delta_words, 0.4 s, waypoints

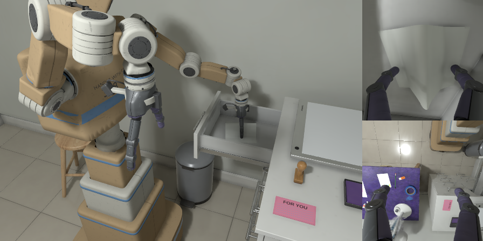R -87 444 519, 0 100 0, 37 0 93, 126, tips 0 -74 146, 0 74 147. L 271 943 1190, 9 100 -1, 12 0 99, 104, tips 0 65 146, 0 -56 148. Camera 1691, -2 60 80, 100 3 0

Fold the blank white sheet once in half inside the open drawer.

R down 1 tipaway 0 L left 1 up 2 tipaway 0 close 20t500485500i500506498
